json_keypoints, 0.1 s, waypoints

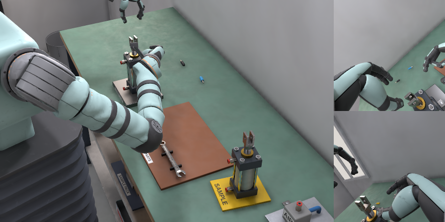R 513 83 239, 9 95 -31, 100 -9 0, 22, tips 13 15 104, 13 63 106, 5 36 62. L 527 174 320, 1 -2 -100, -99 16 -1, 42, tips 12 -12 105, 18 -66 105, 3 -67 105. Base. Camera -271 -1055 1066, 47 62 -62, 78 -62 -3
{"right": {"points": [502.7, -31.1, 275.8, 491.9, 84.5, 238.9, 534.1, 80.7, 238.9], "thumb": [12.6, 14.9, 104.2], "index": [13.1, 63.5, 105.5], "middle": [5.0, 36.2, 62.2]}, "left": {"points": [526.4, 175.7, 439.5, 496.5, 178.7, 319.2, 558.1, 168.9, 319.9], "thumb": [12.3, -11.6, 104.5], "index": [17.7, -66.2, 105.4], "middle": [3.2, -66.8, 105.1]}, "base": [0.0, 0.0, 0.000]}

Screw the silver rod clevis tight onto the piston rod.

{"done": true}
